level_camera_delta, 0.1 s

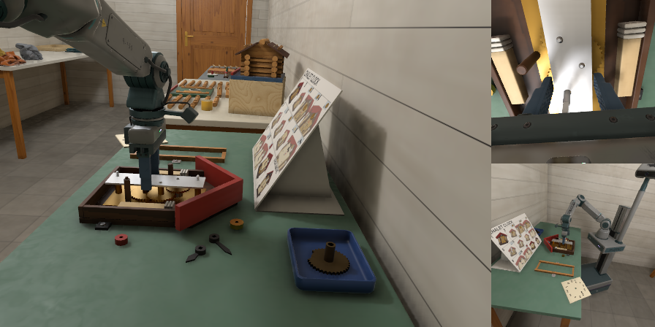R -187 308 720, 0 100 1, -2 1 -100, 54. Base. Camera 1186, 2 35 94, 100 -5 0

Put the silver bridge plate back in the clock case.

R500501500500500500511 B500500500
